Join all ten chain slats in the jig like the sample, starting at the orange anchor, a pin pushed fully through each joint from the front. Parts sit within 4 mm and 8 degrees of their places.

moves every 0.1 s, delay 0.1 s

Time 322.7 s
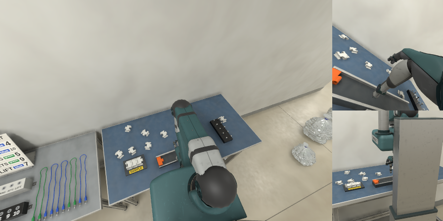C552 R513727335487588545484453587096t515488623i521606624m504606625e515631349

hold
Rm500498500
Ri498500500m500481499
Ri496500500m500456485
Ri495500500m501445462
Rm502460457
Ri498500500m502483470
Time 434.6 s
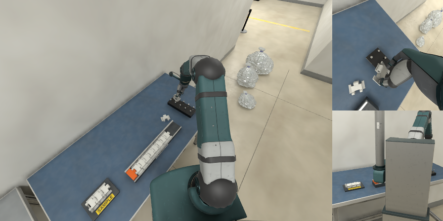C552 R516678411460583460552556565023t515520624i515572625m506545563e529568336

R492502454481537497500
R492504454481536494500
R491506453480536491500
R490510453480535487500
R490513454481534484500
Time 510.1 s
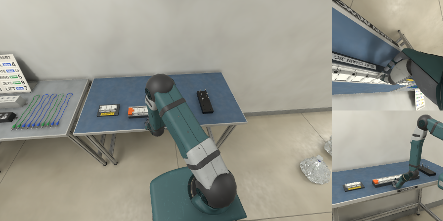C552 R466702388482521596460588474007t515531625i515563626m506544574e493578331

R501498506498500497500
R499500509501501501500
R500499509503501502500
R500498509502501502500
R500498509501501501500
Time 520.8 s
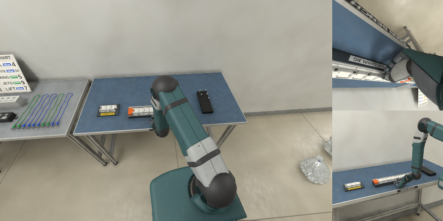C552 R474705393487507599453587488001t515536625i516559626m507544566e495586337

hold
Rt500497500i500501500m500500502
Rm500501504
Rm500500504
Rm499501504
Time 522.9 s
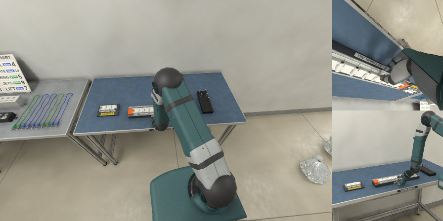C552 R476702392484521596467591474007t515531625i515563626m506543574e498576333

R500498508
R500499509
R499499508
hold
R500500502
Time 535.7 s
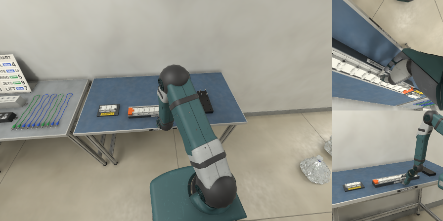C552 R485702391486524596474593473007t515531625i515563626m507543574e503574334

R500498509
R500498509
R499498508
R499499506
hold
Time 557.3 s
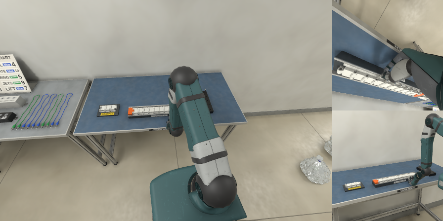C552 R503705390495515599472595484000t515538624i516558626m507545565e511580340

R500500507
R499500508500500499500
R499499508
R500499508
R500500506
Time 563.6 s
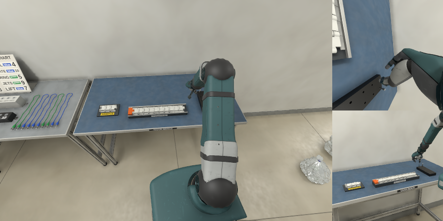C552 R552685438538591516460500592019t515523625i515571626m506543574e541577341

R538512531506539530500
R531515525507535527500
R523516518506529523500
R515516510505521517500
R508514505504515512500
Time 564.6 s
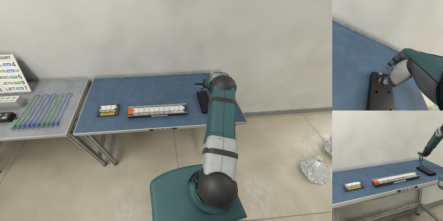C552 R568695453491598516536488592019t515523625i515571626m506543574e550594347

hold
hold
hold
R498507503t500506500i500495500
R497513505
R498513504t500506500i500495500
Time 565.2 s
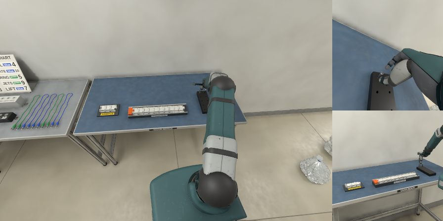C552 R567697454491598516536488593013t515527625i515567626m506543574e550597348

R499509501t500505500i500494500
Rt500505500i500494500
R500501500t500505500i500494500
Rt500505500i501494500
Rt500506500i501494500
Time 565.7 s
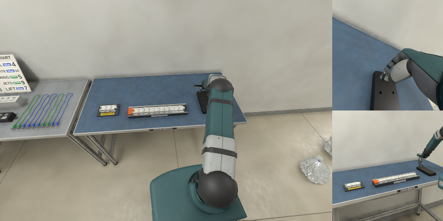C552 R567700454491598516536488593001t515535625i516559626m506543574e550599348

Rt500506500i501494500
Rt500504498i500496498
Rt501507497i501492497m500500497
hold
Rt501509498i502491498m500500497
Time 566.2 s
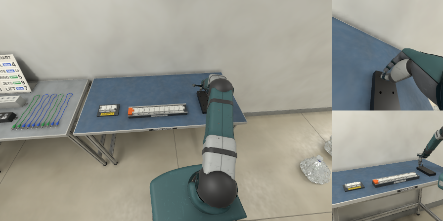C552 R567700454491598516536488593000t515536625i516557626m506543572e550599348

Rm500500497
hold
Rm500500497
R500499500
R500491500i500492497m500500497
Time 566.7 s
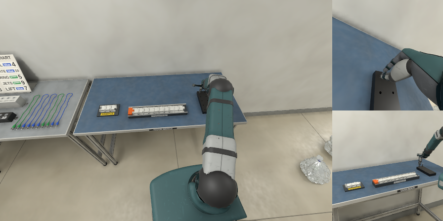C552 R567700454491598516536488593000t515536625i517556626m506543568e550599348

R499483499500498499500
R496477497499492493500
R492477493497484486500m500501498
R482482483496473477500
R472487472495465470500
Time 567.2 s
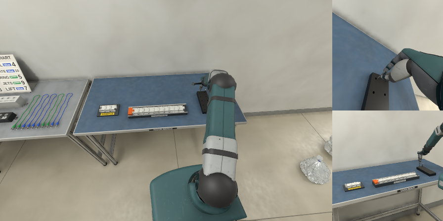C552 R564690450508599513511486598000t515536625i516556626m506544565e547588345

R466491464495461468500
R463495460495460467500
R462498457496460467500
R462500456497460467500
R462501455498460467500
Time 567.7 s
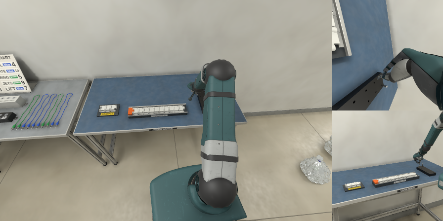C552 R547686430551581530440509579000t515536625i516556626m506545565e537570338

R462503454499460467500
R463504453500460467500
R465505453501459467500
R466506454502459467500
R468506456503460467500
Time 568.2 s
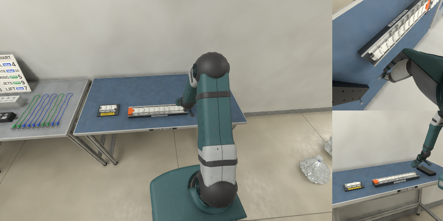C552 R528687407552546572419555523000t515536625i516556626m506545565e526562332

R471508459504461468500
R474508463505463469500
R480509469505467472500
R485509477505472476500
R491508486504479481500
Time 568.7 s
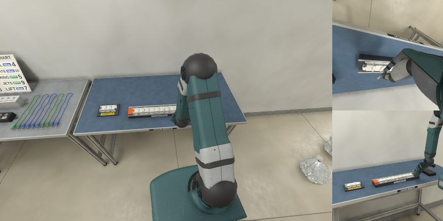C552 R514690390513520597457589488000t515536625i516556626m506545565e519565332

R496506493503485486500
R499504496502492492500
hold
hold
hold
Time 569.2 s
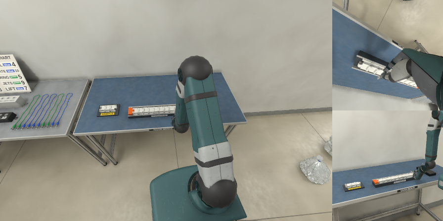C552 R513692388502516599471595486000t515536625i516556626m506545565e518567334

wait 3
R499508501503501503500
R498516501505503505500
R498522501t502509497
R499523501
R500522501501500500500
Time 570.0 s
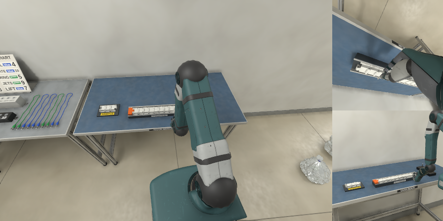C552 R512698388504511599466594491000t515536625i516556626m506545565e516577340

R500520503
R499513504
R499506505
R499501506
R500500507
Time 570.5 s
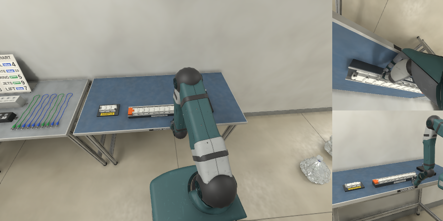C552 R512705391504510599466594491000t515536625i516556626m506545565e516583343

R500500507
R500500507500500499500
R499499508
R499500508
R499500505
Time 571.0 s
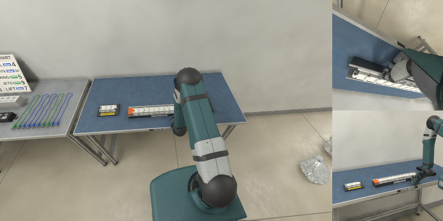C552 R512705394504510599467594491000t515536625i516556626m506545565e516583343

R500500503
hold
hold
hold
Rt501504499i500496499
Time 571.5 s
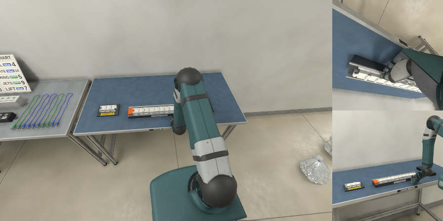C552 R512705396504510599467594491000t515536625i516556626m506545565e516583343

Rt500501500i500499500
Rt500498500i500502500
Rt500496500i499504500
Rt500494499i499507499m500500502
Rt500496499i499505499m500501504
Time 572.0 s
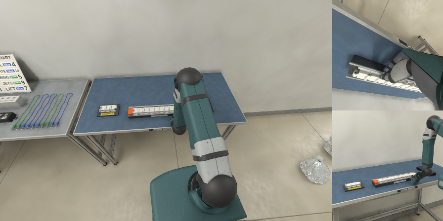C552 R512705396504511599467594491004t515533625i515559626m506545565e516583343

Rt500499500m500499506
Ri500500499m500500504
Ri500499500
Rm500500502
hold
Rm500500502
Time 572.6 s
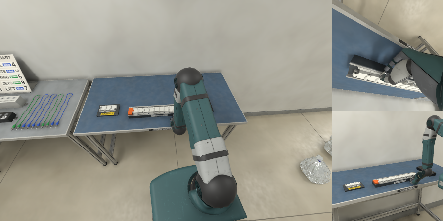C552 R512705396504510599467594491007t515531625i515563625m507544572e516583343

R500500498m500500502
R500500494
R501500491
R501499490m499499501
R502495493494498496500
R504488498485495491500
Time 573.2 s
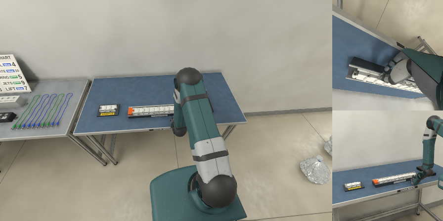C552 R512705392504512599468594490007t515531625i515562625m506544574e516581342

R504486501484495490500
R503491503491497494500
R501498506
R500500508502501501500
R500499509
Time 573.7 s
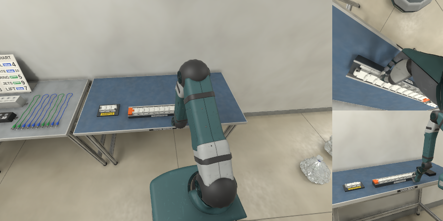C552 R513702393500527596479594473007t515531625i515562625m506543574e518573338

R500498509502501501500
R499498509
R499499509501500500500
R499499507
R500499504
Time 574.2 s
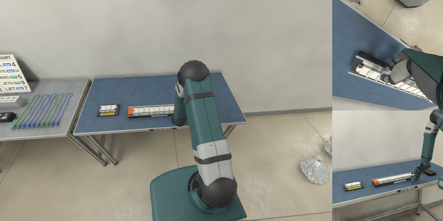C552 R512701398501524597477595477007t515531625i515562625m506543574e518573338

hold
hold
R500500501
hold
hold
R501491494t500492500i500509500
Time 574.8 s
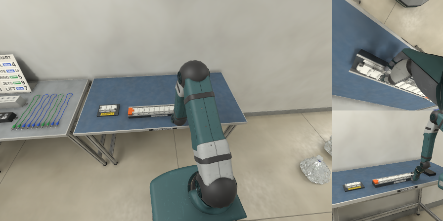C552 R512701399501524597477595477007t515531625i515562625m506543574e518573338

R502481489500502502500i500511500
R506474495498513510500i500507500
R511471507497525520500
R519475521496536527500
R527480530496541530500
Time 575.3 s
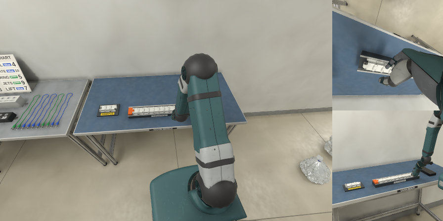C552 R518689400525531592448584486019t515523625i516571625m506543574e522562331

R532485535497543531500
R535488537498544532500
R537491538499544532500
R539493539500544532500
R541494540501544532500
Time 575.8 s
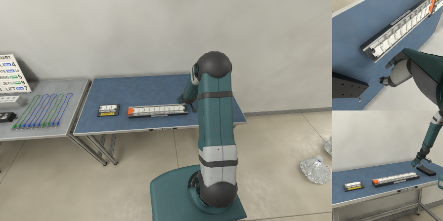C552 R538684418559561553419542541019t515523625i516571625m506543574e532563333

R542496540502543532500
R542498540503543532500
R543501539505543532500
R543503538506542532500
R543505537507542532500
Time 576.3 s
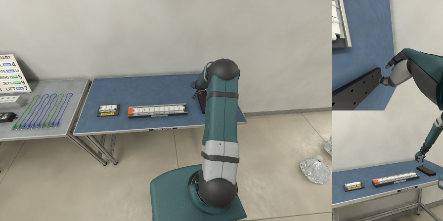C552 R560684437540590515464500593019t515523625i516571625m506543574e544575340

R541509534508541532500
R539513530509540531500
R532515524509535528500
R524516518508529523500
R515516510506521518500
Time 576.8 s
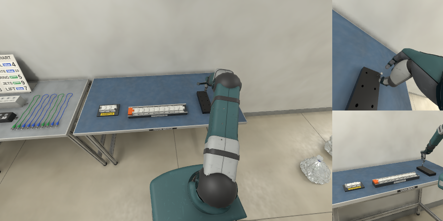C552 R577691452497599515534487593019t515523625i516571625m506543574e554593346

R508515505505515512500
R504509501503508506500
hold
hold
hold
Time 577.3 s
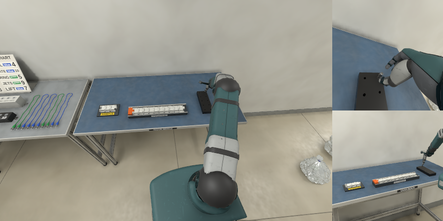C552 R579695453487597520548488587019t515523625i516571625m506543574e555597347

hold
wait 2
R499506503500500500500t500507500i499495500
R498512505
R498513504t500507500i500495500
R499508502t500506500i500494500
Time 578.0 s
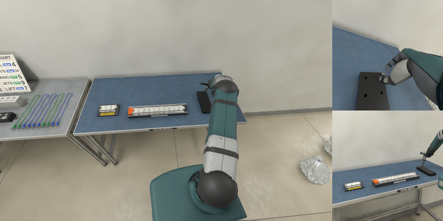C553 R578699455487597520548488587010t515530625i515567625m506543574e555601347

R500504500t500505500
Rt500506500i500494500
R500500500t500506500i501494500
Rt500506500i501494500
Ri501494500
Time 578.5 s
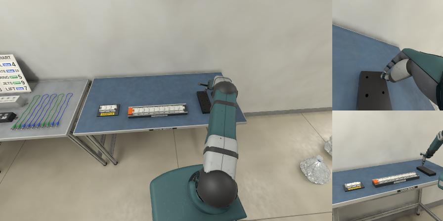C552 R578700455487597520548488587000t515537625i516560626m506543574e555602348

Rt500505498i500496498
Rt501508497i501493497m501500497
hold
Rt501510497i501491498m500500497
Rm500500497
